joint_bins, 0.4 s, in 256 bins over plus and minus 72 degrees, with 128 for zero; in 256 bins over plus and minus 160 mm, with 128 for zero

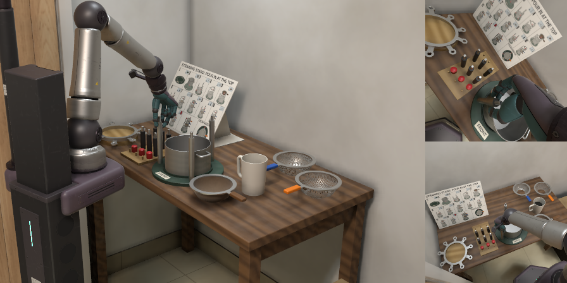R joints -25 20 -19 108 10 32 -5, 500 76 174, -27 -3 -96, 96 9 -27, 22, tips 15 28 125, 24 65 126, 6 65 126, -10 40 66, -22 39 60. Torso joints 609. Base. Camera -1103 -1334 937, 75 55 -36, 59 -81 1

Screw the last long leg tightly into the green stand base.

158 135 155 116 145 152 32 59 128 128 128 128 128 128 128 128 128 128 128 128 128 128 128 128 128 128 128
